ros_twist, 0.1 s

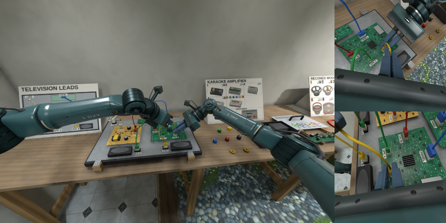R 560 -111 84, 2 78 -63, 100 -1 1, 9. L 511 -70 177, 44 -56 -70, -78 -62 1, 2. Base. Camera 118 -11 462, 86 -11 -51, -13 -99 0

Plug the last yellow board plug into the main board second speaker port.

right_twist: {linear: {x: -0.002, y: -0.011, z: -0.002}, angular: {x: 0.00, y: 0.00, z: 0.00}}
right_gripper: {position: 0.000}
left_twist: {linear: {x: 0.000, y: 0.000, z: 0.000}, angular: {x: 0.00, y: 0.00, z: 0.00}}
left_gripper: {position: 0.000}
cmd_vel: {linear: {x: 0.000, y: 0.000}, angular: {z: 0.00}}
